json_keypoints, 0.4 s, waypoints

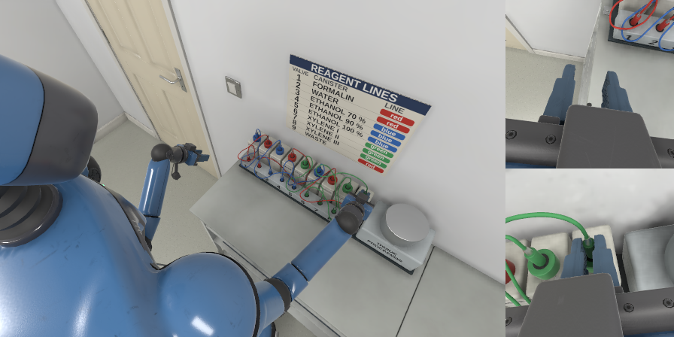R 708 -295 179, 88 0 -47, 0 -100 0, 12. L 467 330 205, 67 0 -74, 0 -100 0, 34. Base. Camera 106 -301 1065, 41 39 -82, 62 -78 -6
{"right": {"points": [602.4, -294.9, 235.6, 708.3, -278.7, 179.2, 708.3, -311.0, 179.2]}, "left": {"points": [386.5, 330.3, 294.2, 467.0, 303.3, 205.3, 467.0, 356.9, 205.2]}, "base": [0.0, 0.0, 0.000]}

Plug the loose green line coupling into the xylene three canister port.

{"right": {"points": [602.0, -294.7, 238.1, 708.4, -267.6, 182.7, 708.4, -321.8, 182.7]}, "left": {"points": [385.2, 330.9, 294.1, 465.8, 303.8, 205.3, 465.8, 357.4, 205.2]}, "base": [0.1, 0.0, 0.000]}
